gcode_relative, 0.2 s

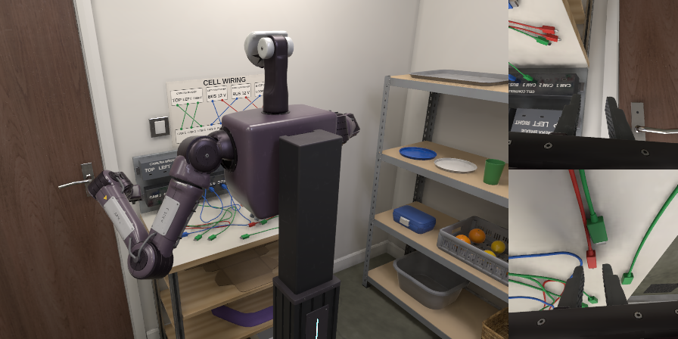R 413 -125 43, -5 53 -84, -100 -9 0, 23. L 488 368 209, 74 -18 -64, 23 97 0, 31. Base. Camera -786 538 792, 82 -45 -36, -49 -87 -2

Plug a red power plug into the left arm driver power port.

T1 G91 G1 X-0.1 Y5.9 Z-12.0 A0.0 B0.2 C-0.4 S22.7
